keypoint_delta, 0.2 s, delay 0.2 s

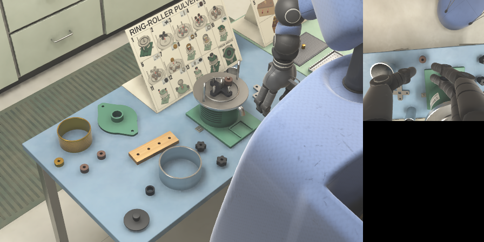R 313 1256 1299, 0 100 0, -82 0 -58, 34, tips 0 -29 177, 15 27 178, -15 28 178. Base. Camera 1360, 1 71 70, 100 -1 0

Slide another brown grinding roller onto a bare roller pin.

R511551494502499504498499495t500500500i500500500m500500500 B500500500
